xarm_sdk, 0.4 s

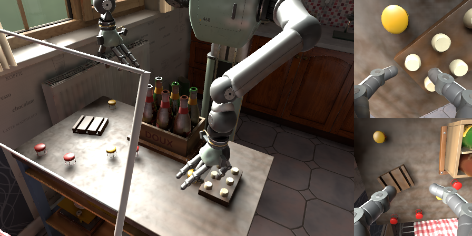R 481 -297 271, 0 5 -100, -1 100 5, 45, tips 0 -32 145, 23 103 129, 0 31 146, -23 102 129. L 648 220 70, 2 -2 -100, -73 69 -3, 41, tips 0 30 144, 23 -102 129, 0 -29 146, -23 -102 129. Base. Camera 1217 378 702, -73 -37 -57, -48 87 5
right.set_servo_cartesian([481.4, -297.2, 270.6, 177.3, -0.2, -179.4])
right.set_gripper_position(304)
right.move_thumb(0.0, -32.3, 145.0)
right.move_index(23.0, 102.8, 128.8)
right.move_middle(0.0, 30.5, 146.3)
right.move_ring(-23.0, 102.3, 129.2)
left.set_servo_cartesian([647.8, 220.5, 70.3, -178.4, -0.1, -133.4])
left.set_gripper_position(278)
left.move_thumb(0.0, 30.4, 144.3)
left.move_index(23.0, -102.2, 129.3)
left.move_middle(0.0, -28.5, 146.4)
left.move_ring(-23.0, -102.2, 129.2)
base.move(0.0, 0.0, 0.0)

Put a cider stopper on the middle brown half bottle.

right.set_servo_cartesian([481.5, -297.3, 270.5, 177.3, -0.2, -179.4])
right.set_gripper_position(310)
right.move_thumb(0.0, -32.7, 145.1)
right.move_index(23.0, 103.0, 128.7)
right.move_middle(0.0, 30.8, 146.4)
right.move_ring(-23.0, 102.4, 129.2)
left.set_servo_cartesian([648.4, 220.4, 45.2, -178.4, -0.1, -133.4])
left.set_gripper_position(172)
left.move_thumb(0.0, 23.8, 144.3)
left.move_index(23.0, -102.3, 129.2)
left.move_middle(0.0, -20.3, 146.4)
left.move_ring(-23.0, -101.9, 129.3)
base.move(0.1, -0.2, 0.0)
